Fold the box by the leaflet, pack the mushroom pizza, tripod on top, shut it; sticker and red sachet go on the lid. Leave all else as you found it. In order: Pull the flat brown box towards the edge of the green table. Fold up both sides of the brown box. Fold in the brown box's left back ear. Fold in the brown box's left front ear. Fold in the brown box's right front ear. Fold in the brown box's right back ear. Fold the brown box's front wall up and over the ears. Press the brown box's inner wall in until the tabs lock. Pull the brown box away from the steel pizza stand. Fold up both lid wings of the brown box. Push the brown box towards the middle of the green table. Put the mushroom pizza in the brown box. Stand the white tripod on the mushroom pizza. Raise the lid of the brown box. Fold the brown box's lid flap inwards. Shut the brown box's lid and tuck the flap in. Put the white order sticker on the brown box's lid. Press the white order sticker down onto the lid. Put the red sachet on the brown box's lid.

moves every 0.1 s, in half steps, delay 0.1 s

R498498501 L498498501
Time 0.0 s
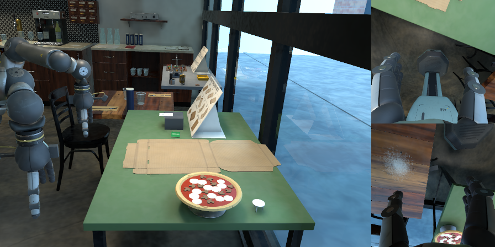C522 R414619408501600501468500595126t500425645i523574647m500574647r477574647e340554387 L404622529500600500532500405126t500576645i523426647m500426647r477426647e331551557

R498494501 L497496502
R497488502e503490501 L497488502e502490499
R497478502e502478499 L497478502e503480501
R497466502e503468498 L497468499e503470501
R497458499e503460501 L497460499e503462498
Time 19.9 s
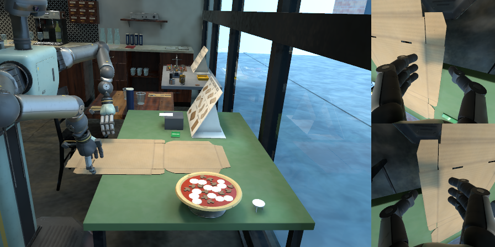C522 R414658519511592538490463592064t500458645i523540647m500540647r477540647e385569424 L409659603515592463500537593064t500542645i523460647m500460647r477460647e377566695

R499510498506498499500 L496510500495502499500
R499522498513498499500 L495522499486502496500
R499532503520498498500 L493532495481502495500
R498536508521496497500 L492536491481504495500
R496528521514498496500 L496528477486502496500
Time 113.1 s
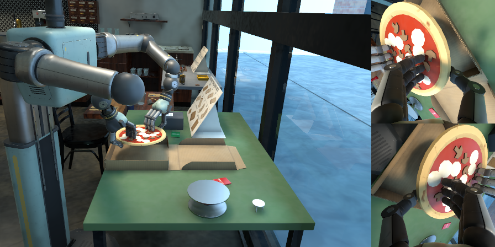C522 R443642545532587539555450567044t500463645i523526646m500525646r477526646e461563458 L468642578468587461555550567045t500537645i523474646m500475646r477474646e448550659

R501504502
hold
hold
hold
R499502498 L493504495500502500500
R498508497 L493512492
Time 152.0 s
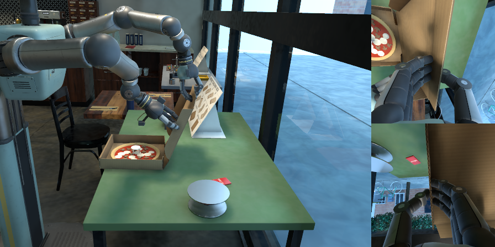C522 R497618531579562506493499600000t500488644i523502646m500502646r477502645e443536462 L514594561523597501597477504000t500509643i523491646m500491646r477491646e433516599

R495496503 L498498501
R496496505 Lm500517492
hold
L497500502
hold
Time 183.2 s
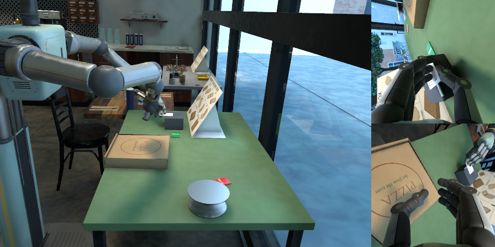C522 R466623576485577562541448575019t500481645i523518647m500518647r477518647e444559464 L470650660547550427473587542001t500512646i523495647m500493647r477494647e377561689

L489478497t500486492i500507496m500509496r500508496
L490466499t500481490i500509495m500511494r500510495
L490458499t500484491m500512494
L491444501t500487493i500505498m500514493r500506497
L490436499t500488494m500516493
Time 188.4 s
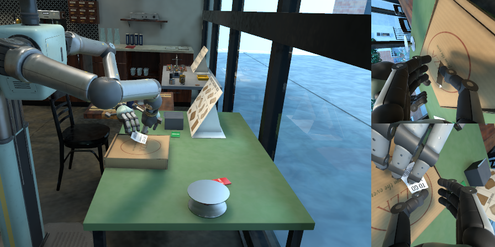C522 R464641575485577562541448575019t500481645i523518647m500518647r477518647e442568465 L444645571548553430470585544029t500527644i523484646m500481647r477482646e390567683

R490522499 L492528498t500506500
R492514498e498506501 L495518499t500502501
Re501498502 L496508498t500499500i500499500
Lt500499501
Lt500499501
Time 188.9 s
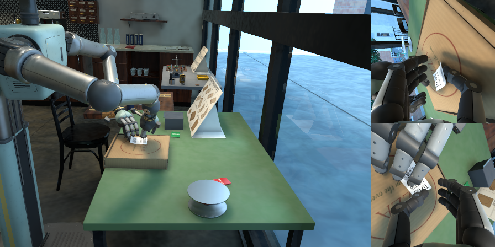C522 R463645575485577562541448575019t500481645i523518647m500518647r477518647e442570465 L443649571548553430471585544030t500528644i523481646m500480647r477480647e390569682

Lt500499501
Lt500498501
L499500498
Lt500498501
R497500499
hold
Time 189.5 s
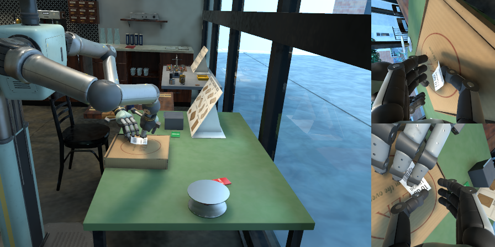C522 R463645575485577562541448575019t500481645i523518647m500518647r477518647e442570465 L443650571547553430470585544027t500525645i523480646m500480647r477480647e391569681

R494506501 Lt500499500
R492510502 Lt500499500
R489516504 Lt500499500
R487520505 Lt500499500
R489520502 Lt500499500
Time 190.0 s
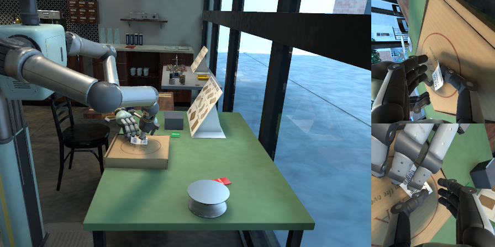C522 R461649576485577562541448575019t500481645i523518647m500518647r477518647e442572466 L443650571547553430470585544026t500524645i523480646m500480647r477480647e391569681

R493518500
R497516499
R497514499
Rt500497501
R499510498t500495502 Lt500499499
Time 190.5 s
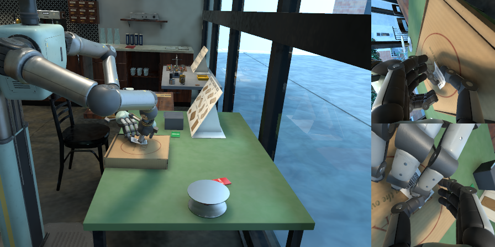C522 R460652576485577562541448575016t500485643i523518647m500518647r477518647e441574466 L443650571548553430471585544026t500524646i523480646m500480647r477480647e391569681

Rt500494502
Rt500492503
Rt500491503
Rt500490503
Rt500489504 L496498500
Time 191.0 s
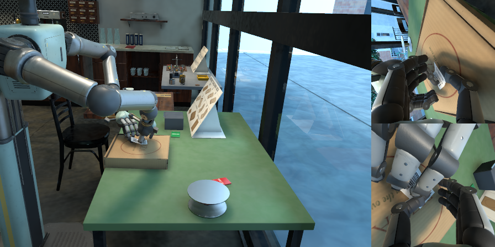C522 R460652576485577562541448575015t500485643i523518647m500518647r477518647e441574466 L443650571548553430471585544025t500523645i523480646m500480647r477480647e391569681

Rt500489504 L490498499
Rt500488504 L483498498t500500499
Rt500487504 L478498499t500499500
Rt500487504 L476498498
Rt500486504 L475498496t500499501
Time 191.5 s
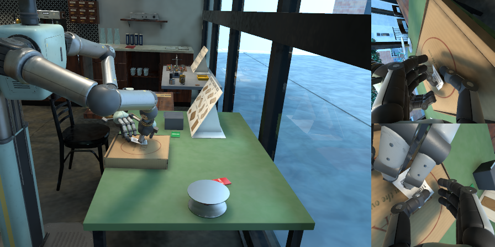C522 R460652576485577562541448575017t500484644i523518647m500518647r477518647e441574466 L439650570547553430470585544025t500523644i523480646m500480647r477480647e389570682

Rt500486504 L477498497
Rt500485504 L480500498t500499500
R496510498t500485504 L486500499
Rt500484504
hold
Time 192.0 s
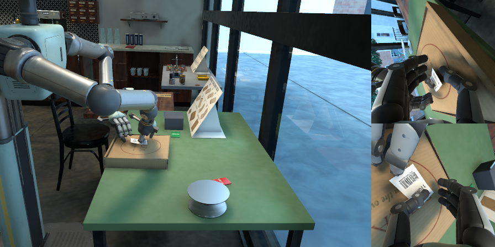C522 R460651577486577562541448575018t500482644i523518647m500518647r477518647e441574466 L435650570548553430470585544024t500522645i523480646m500480647r477480647e387571683

Rt500484504
Rt500484504
R495508496t500483504 L496494498
R495498496 L492484498
R492490493 L489474504503502501500e479488512
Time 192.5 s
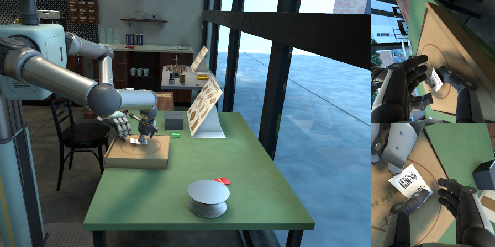C522 R460651577486577562541448575021t500479645i523518647m500518647r477518647e441574466 L434648570548553430470585544024t500522645i523480646m500480647r477480647e386570684

R486484492 L489464520509508504500e468468521
R482482492t500490502 L493458541516516507500
R479488496t500496501 L503458561523524512500
R478496499t500509499 L508462569527526515500
R480504498t500512497 L510468566524524514500
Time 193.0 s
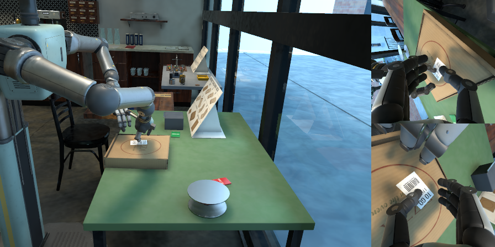C522 R456648576486577562541448575032t500468648i523518647m500518647r477518647e441573464 L433639582532567433473574561024t500522645i523480646m500480647r477480647e377557689

R485510497t500512497 L508474551519520510500
R491518496 L503486526510510506500
R495520496e499506503 L500494507505504504500
R496514498e501504506
R499506498e499504503 L499500498
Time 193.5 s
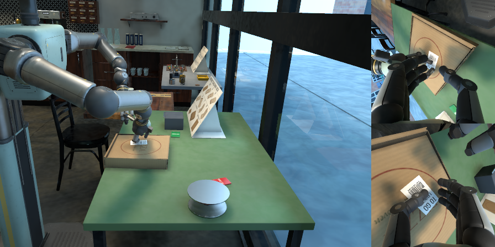C522 R454652575485577562541448575018t500482644i523518647m500518647r477518647e440575463 L434635589522574437475567570024t500522645i523480646m500480647r477480647e376553690

R497492499e501494497
R490482499t500497502
R480478498t500498501
R472486495
R472500495
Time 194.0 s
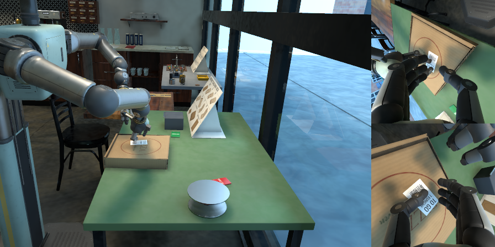C522 R450648575486578562541448575020t500480645i523518647m500518647r477518647e440574461 L434636589522574437475567570024t500522645i523480646m500480647r477480647e376553690

R477512497
R487518498
R497518499
hold
R501496497
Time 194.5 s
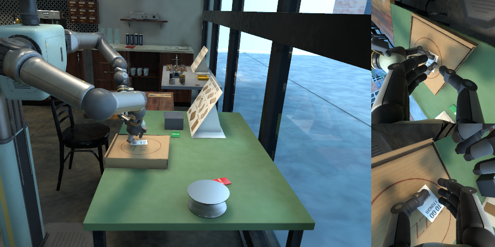C522 R447652575485577562541448575018t500482644i523518647m500518647r477518647e439576461 L434636589522574437475567570024t500522645i523480646m500480647r477480647e376553690

R503476498
R512452500 L499498498
R526434501
R533430502
R533438502e512458505
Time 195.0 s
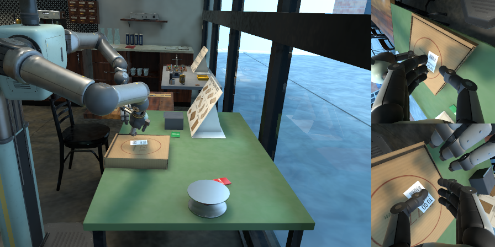C522 R453639576486577562541448575020t500480645i523518647m500518647r477518647e441569461 L434636589522574437475567570024t500522645i523480646m500480647r477480647e376553690

R525456499
R513478499
R502494499
hold
hold
Rt500498501i500502501m500502501r500503501
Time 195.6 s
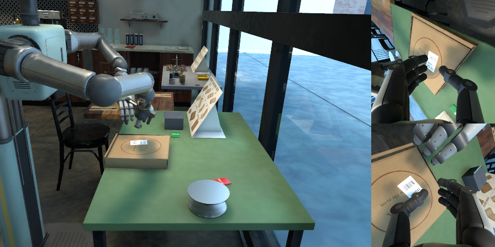C522 R456633576485577562541448575020t500480645i523518647m500518647r477518647e442565462 L434636589522574437475567570024t500522645i523480646m500480647r477480647e376553690

Rt500487504i500518504m500513503r500518504
Rt500472505i500544502m500532504r500545502
Rt500457502i500568490m500546501r500568490
Rt500455496i500559484m500543496r500559484
Rt500466494m500527495
hold
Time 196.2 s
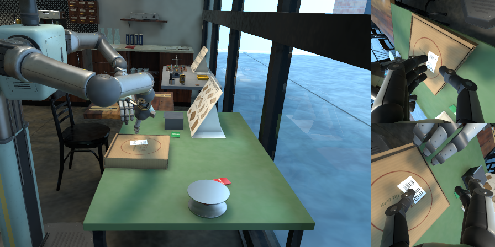C522 R456633576485577562541448575111t500437649i523587641m500566649r477587641e442565462 L434636589522574437475567570024t500522645i523480646m500480647r477480647e376553690

Ri500512491r500512491
Rt500497499
R502498492t500502500m500498500 L497496499
R512500481496496498500t500506500m500494500 L498490501
R528504468492490493500t500509500m500491500 L500480504
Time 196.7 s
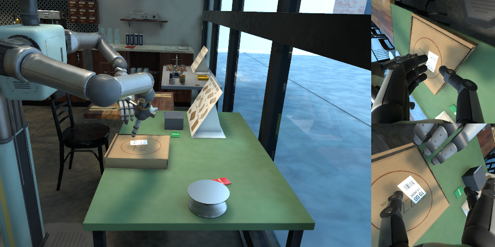C522 R457633575485578561541448575126t500427645i523602630m500572647r477602630e442564462 L434635590522574437475567570024t500522645i523480646m500480647r477480647e376552690

R546510448488482491500t500510500m500490500 L501468509
R561514433484476488500t500510499m500490499 L500460512
R570514425480474486500t500508499m500489499 L499456514
R569514423480474486500t500506500m500489500 L500460516
R570514421479476484500t500506500m500489500e511456528 L501462518
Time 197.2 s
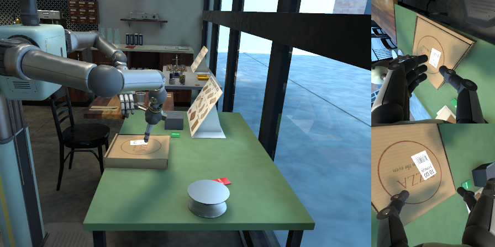C522 R472637559483587547520457588097t500440645i523602630m500555646r477602630e445555465 L434626593522574437475567570024t500522645i523480646m500480647r477480647e369550692

R571514422478474485500t500507500m500489499e512456537 L499468522
R571514422478474485500t500508500m500495500e514466545 L502478527e480494505
R569514423479474484500t500509500m500495498e509474543 L504490535
R569514423480474486500t500509499 L504500539
R568518422479474487500t500506498m500497500 L499512542
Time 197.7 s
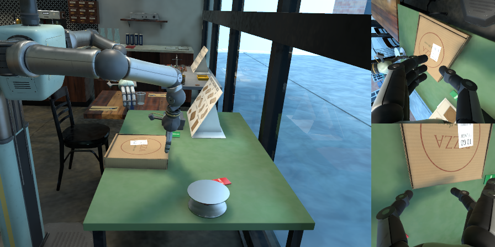C522 R492642537487596525492473596076t500449645i523602630m500543645r477602630e447546475 L435620601522574437475567570024t500522645i523480646m500480647r477480647e362549693

R571512422479474484500t500507500i500499501m500484497r500499501 L504512546
R567514424479474484500t500498500i500500499m500500499r500500499 L504512544
R565514428480476486500t500500501 L503510542
R556512438483478487500t500502498 L502508536
R539508455487484489500 L501506525
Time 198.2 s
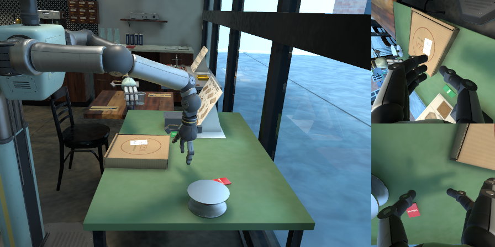C522 R512646517496600505466494594068t500454645i523599632m500540644r477599632e448547488 L437624614522574437475567570024t500522645i523480646m500480647r477480647e356550693

R521504472492492493500i500502498r500502498 L501504513502500499500
R508502486
Rt500500499i500502498r500502498 L497498499
hold
Ri500502498r500502498
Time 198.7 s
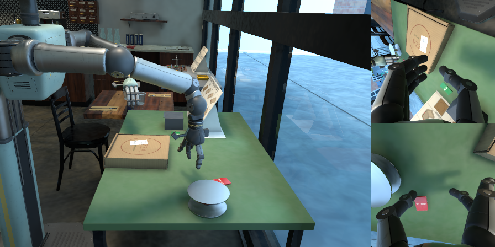C522 R517648512500600500461500592067t500457643i523597634m500541644r477597634e448548491 L437625617522574437475567570024t500522645i523480646m500480647r477480647e355550693

hold
hold
R494498497i500504496r500504496
R494500497
hold
hold
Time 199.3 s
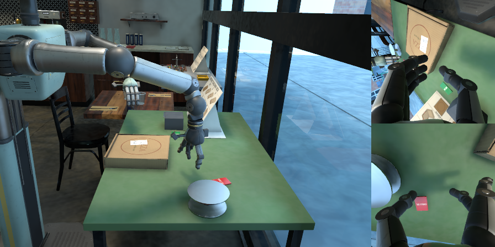C522 R516648512500600500461500592067t500457642i523595635m500541644r477595635e448548490 L437625617522574437475567570024t500522645i523480646m500480647r477480647e355550693

hold
B502500500
B509500500
R496498498 B520499500
B532498500
B540498500
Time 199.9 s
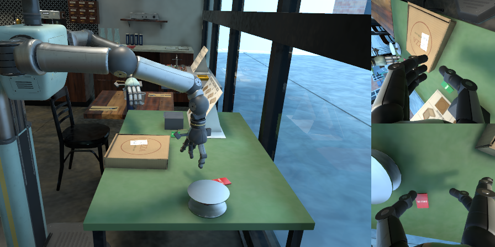C522 R523647512501600500461500592067t500457642i523595635m500542644r477595635e456549491 L444624617522574437476567570024t500522645i523480646m500480647r477480647e364550693

B546498500
B547498500
B544498500
B539498500
B532498500
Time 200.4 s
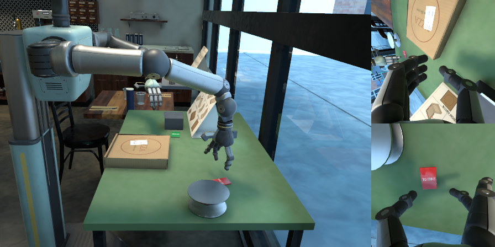C522 R549648513500600500461500592067t500457642i523595635m500542644r477595635e481548490 L470625618522574437475567570024t500522645i523480646m500480647r477480647e388550694

B521499500
B510500500
hold
hold
hold
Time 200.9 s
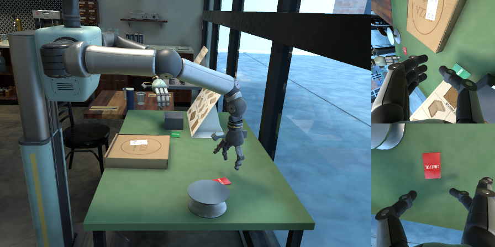C522 R554647513500600500461500592067t500457642i523595635m500542644r477595635e487547490 L475625618522574437476567570024t500522645i523480646m500480647r477480647e393550694

hold
hold
hold
hold
hold
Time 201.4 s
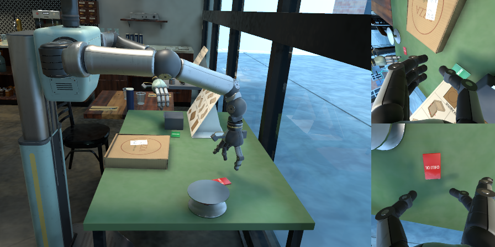C522 R555648513500600500461500592067t500457642i523595635m500542644r477595635e487548491 L475625618522574437475567570024t500522645i523480646m500480647r477480647e394550694

hold
R487506494
R477514488500502500500
R467522482e496514456
R460526482502502499500
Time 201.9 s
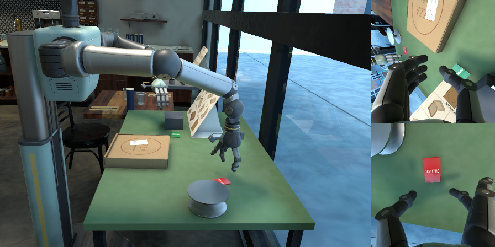C522 R551651511500600500462500592067t500457642i523595635m500542644r477595635e486549484 L475625618522574437475567570024t500522645i523480646m500480647r477480647e394550694

R466532485
R478538490500502500500
R488544495
R496544500
R497540499
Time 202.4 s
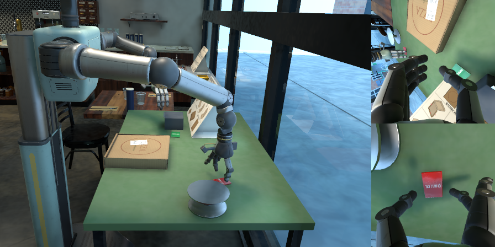C522 R546662509500600500463500593067t500457642i523595635m500542644r477595635e486555480 L475625618522574437475567570024t500522645i523480646m500480647r477480647e394550694

R498532497
R498520497
R497510499
R497504499
hold
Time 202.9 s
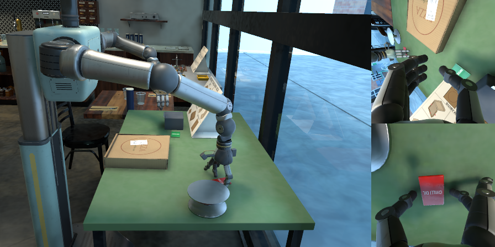C522 R546667509500600500463500593067t500457642i523595635m500541643r477595635e486558482 L475625618522574437476567570024t500522645i523480646m500480647r477480647e394550694

R498502497500500500500m500501501
hold
Rt500502497i500507494m500499498r500507494
R497504499t500505493m500495494
R497506499t500505493i500507494m500495493
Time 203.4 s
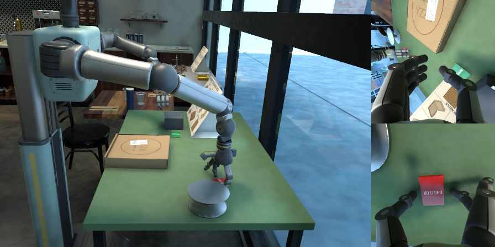C522 R546667509500600500463500593063t500459640i523598633m500540641r477598633e486559482 L475625618522574437475567570024t500522645i523480646m500480647r477480647e394550694

R497506499t500504494m500495493
R497506499t500502496m500496493
R496506498m500495494r500503497
R498508497t500501498m500495497
R498508497t500501498m500495499
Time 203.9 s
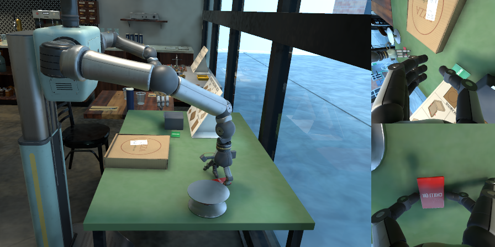C522 R546669509500600500463500593050t500464632i523602630m500531631r477599632e485560483 L475625618522574437476567570024t500522645i523480646m500480647r477480647e394550694

R496508500t500503497m500496500
Rt500504498m500495500
Rt500500502m500499500
Rt500501502i500499500m500496498r500502498
Rt500503502i500496503m500494498r500498502
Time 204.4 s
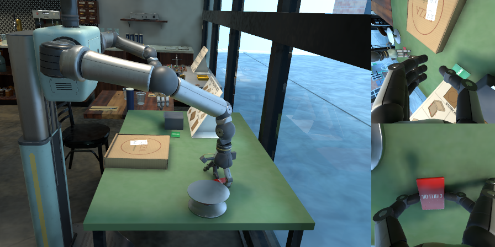C522 R546670509500600500463500593045t500465630i523601631m500528631r477599632e485561483 L475625618522574437475567570024t500522645i523480646m500480647r477480647e394550694

Rt500503500i500494505m500494498r500496503
R496504498t500504499i500495504r500495504
Rt500504498i500495504r500494504
Ri500495504r500494505
R497502495t500504498i500495504r500494505
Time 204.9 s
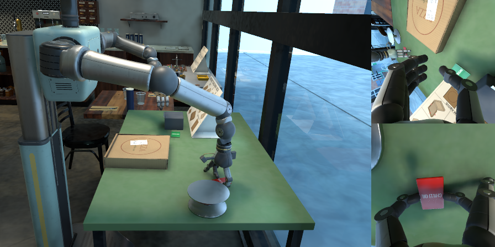C522 R546670510500600501463499593042t500466630i523596635m500526630r477597634e485561483 L475625618522574437475567570024t500522645i523480646m500480647r477480647e394550694

R497498495
R497492495
R497486495
R497480495
R498472497
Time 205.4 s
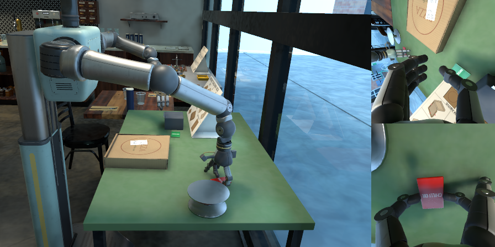C522 R546667509500600500463500593041t500467629i523592638m500526630r477590639e485559481 L475625618522574437475567570024t500522645i523480646m500480647r477480647e394550694

R497458499
R497444499
R496434498
R496430498
R498440497e500464496
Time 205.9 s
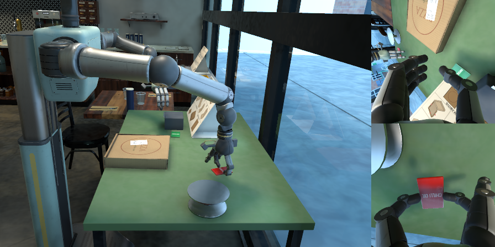C522 R546652509501600500463500593041t500467629i523592638m500526630r477590640e485549476 L475625618522574437475567570024t500522645i523480646m500480647r477480647e394550694

R499458498e500472504
R497478499
hold
hold
hold
hold
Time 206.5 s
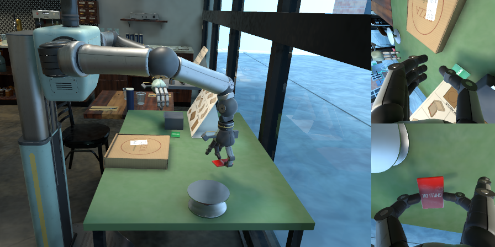C522 R546646509500600500463500593041t500467629i523592638m500526630r477590640e485545476 L475625618522574437475567570024t500522645i523480646m500480647r477480647e394550694

R482498505
R465498515
R443496528
R419494540503498501500
R407494547
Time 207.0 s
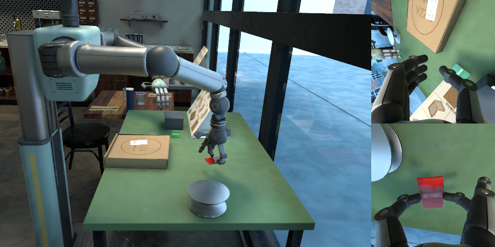C522 R534646516500600501462500593041t500467629i523592638m500526630r477590640e484543469 L475625618522574437475567570024t500522645i523480646m500480647r477480647e394550694

R403496549
R400496551503500501500e497494490
R401496552504500502500
R403494551
R402494550503498501500
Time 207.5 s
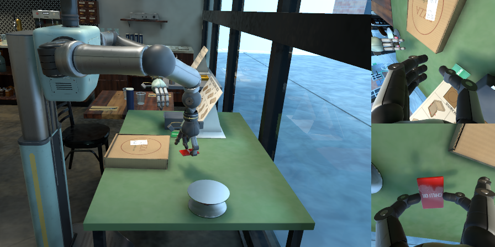C522 R507645530500600502462498593041t500467629i523592638m500526630r477590640e483542466 L475625618522574437475567570024t500522645i523480646m500480647r477480647e394550694

R400494551503498501500
R402496550502498503500
R403494551e510504541
R403494551503498501500e509500548
R408494548
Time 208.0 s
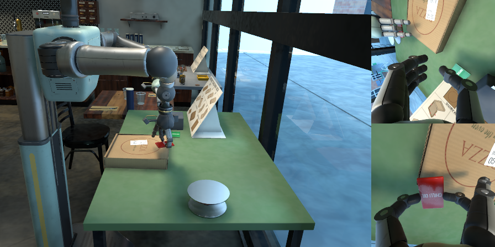C522 R480644545499600504461496592041t500467629i523592638m500526630r477590640e485544475 L475625618522574437475567570024t500522645i523480646m500480647r477480647e394550694

R417494543503500501500
R434496533e505494548
R456498520e502478540
R479498507501500502500e500480521
Re499494503
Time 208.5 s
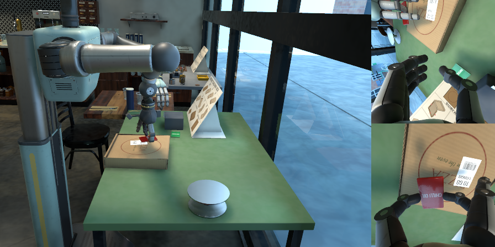C522 R465643553498600505461495592041t500467629i523592638m500526630r477590640e486541486 L475625618522574437475567570024t500522645i523480646m500480647r477480647e394549694

hold
hold
hold
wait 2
R500500500
hold
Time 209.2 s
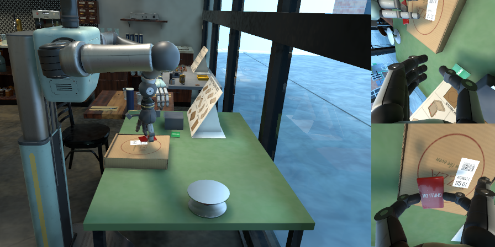C522 R465643553498600505461495592041t500467629i523592638m500526630r477590640e486542486 L475625618522574437475567570024t500522645i523480646m500480647r477480647e394550694

hold
hold
R499512498
R498528501503500501500
R500540504
